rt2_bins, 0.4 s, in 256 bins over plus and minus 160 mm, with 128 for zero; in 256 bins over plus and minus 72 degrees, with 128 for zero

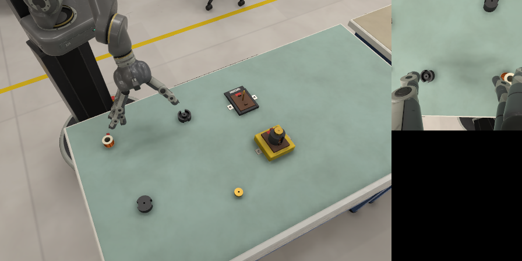R 567 9 123, 38 -4 -92, -40 -91 -13, 152, tips 0 -93 176, 30 122 160, 0 90 178, -30 122 160. Base. Camera 1124 -274 912, -41 36 -84, 69 72 -3

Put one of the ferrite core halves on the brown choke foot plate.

0 129 158 129 126 129 147 0 128 128 128 128 128 128 128 128 128 128 128 128 128 128 128
